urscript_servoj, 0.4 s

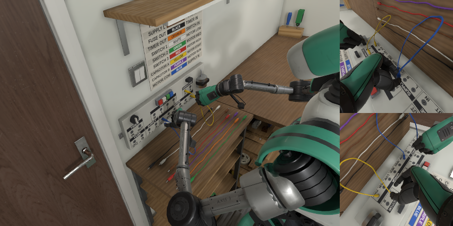R joints 39 40 -43 120 18 -70 -43, 553 -142 184, 75 -45 -48, 34 89 -30, 7, tips 15 31 125, 15 63 125, 6 43 73, -10 41 66, -21 39 59. L joints 51 37 -55 106 36 -56 -57, 584 71 148, 82 21 -54, -2 94 33, 1, tips 13 -36 124, 16 -58 125, 7 -45 66, -10 -42 59, -22 -41 54. Torso joints 283. Base. Camera 26 596 831, 56 -54 -63, -74 -66 -9
servoj([0.6830, 0.6907, -0.7523, 2.0962, 0.3158, -1.2199, -0.7480]) # right
rq_move(236) # right
set_thumb([0.015, 0.031, 0.125]) # right
set_index([0.015, 0.063, 0.125]) # right
set_middle([0.006, 0.043, 0.073]) # right
set_ring([-0.010, 0.041, 0.066]) # right
set_little([-0.021, 0.039, 0.059]) # right
servoj([0.8900, 0.6422, -0.9671, 1.8489, 0.6305, -0.9798, -1.0021]) # left
rq_move(253) # left
set_thumb([0.013, -0.036, 0.124]) # left
set_index([0.016, -0.058, 0.125]) # left
set_middle([0.007, -0.045, 0.066]) # left
set_ring([-0.010, -0.042, 0.059]) # left
set_little([-0.022, -0.041, 0.054]) # left
set_torso([0.283])
set_base([0.000, 0.000, 0.0000])

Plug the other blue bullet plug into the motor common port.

servoj([0.6784, 0.7006, -0.7478, 2.1007, 0.3150, -1.2211, -0.7457]) # right
servoj([0.8991, 0.5741, -0.9956, 1.6586, 0.6442, -0.8611, -1.0843]) # left
rq_move(255) # left
set_thumb([0.015, -0.047, 0.120]) # left
set_index([0.018, -0.047, 0.121]) # left
set_middle([0.007, -0.045, 0.064]) # left
set_ring([-0.010, -0.043, 0.057]) # left
set_little([-0.022, -0.042, 0.052]) # left
set_base([0.000, 0.000, -0.0002])
